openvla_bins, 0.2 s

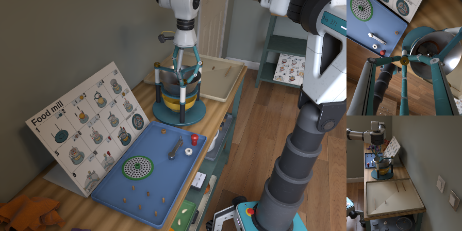R 40 -134 993, -1 80 60, 36 -56 74, 22, tips 0 -17 199, 16 9 199, -14 9 199. Base. Camera 717, 1 -79 -61

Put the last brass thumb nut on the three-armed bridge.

128 128 128 127 200 183 11 128 128 128 128 128 128 128 127 127 128 128 128
